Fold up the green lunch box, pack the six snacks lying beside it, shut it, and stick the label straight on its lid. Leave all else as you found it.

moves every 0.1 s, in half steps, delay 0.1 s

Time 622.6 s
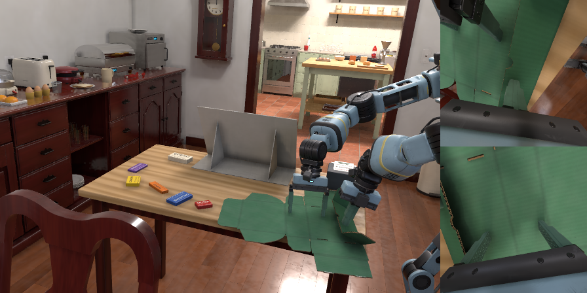C519 R582656540496598479401499514099e637575600 L607650517474596504595527486000e631559449

L516476496498500491500
L535464493499500489500
L550464491498500485500
L557474491497500482500e501478488
L556486493497500482500e500484492
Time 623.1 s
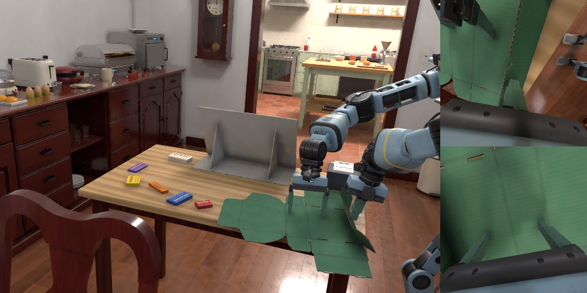C519 R582656540497598479401500514099e636575601 L614644516481598503597519486000e631555446

L545492494498500485500
L533496495499500487500
L516498496
hold
hold
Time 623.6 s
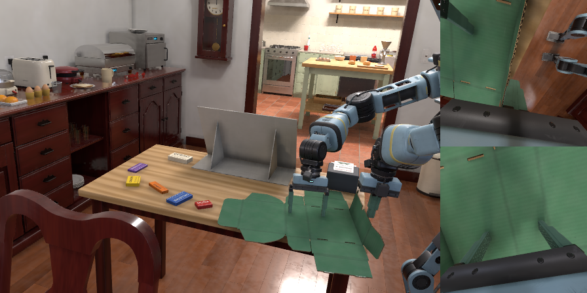C519 R582656540497598479401500514099e636574601 L625641514492600501599508486000e631553444

hold
L503498476505500504500
L508494448510502509500
L512492429515502513500
L514490421517502515500
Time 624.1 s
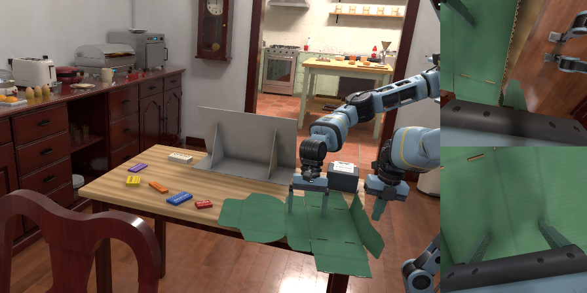C519 R582656540497598479401500514099e636574601 L627640507488599506598513485000e635552436

L515490425515502515500e569490403
L511492441511502512500
L505498468507502506500
hold
hold
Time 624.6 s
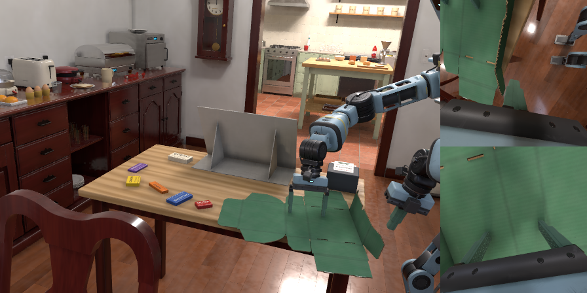C519 R582656540497598479401500514099e636575601 L630638492478596517596525486000e651550414

L496502501
L496508499
L496540501
L496572501
L495574496
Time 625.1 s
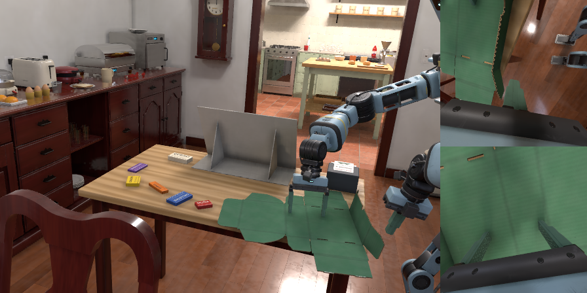C519 R582656540497598479401500514099e636575601 L630644492478596517596524486000e651553415

L491558489
L473534478
L455514467
L443504467e509494490
L441504475
